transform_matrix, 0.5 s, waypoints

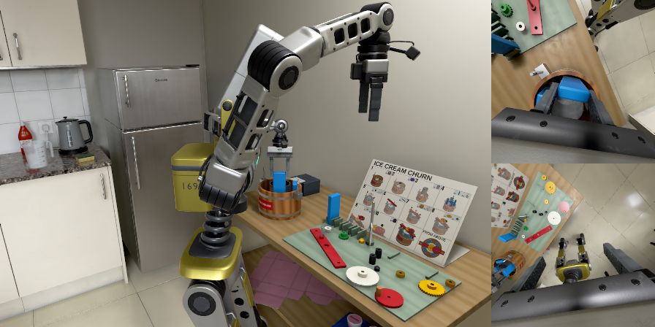R 391 -100 575, 0 0 -100, 0 -100 0, 110. L 164 479 211, -1 -21 -98, -100 1 1, 54. Base. Camera 204 -955 712, -13 95 -30, 99 12 -2
right matrix: 1.000 -0.001 0.000 0.391 -0.001 -1.000 0.000 -0.100 0.000 0.000 -1.000 0.575; gripper: 0.110
left matrix: -0.008 -1.000 -0.008 0.164 -0.979 0.009 -0.205 0.479 0.205 0.007 -0.979 0.211; gripper: 0.054
base: 0.000 0.000 0.000

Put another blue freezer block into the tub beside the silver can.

right matrix: 1.000 -0.001 0.001 0.391 -0.001 -1.000 0.000 -0.100 0.001 0.000 -1.000 0.575
left matrix: -0.008 -1.000 -0.007 0.164 -0.979 0.009 -0.205 0.479 0.205 0.006 -0.979 0.202; gripper: 0.044
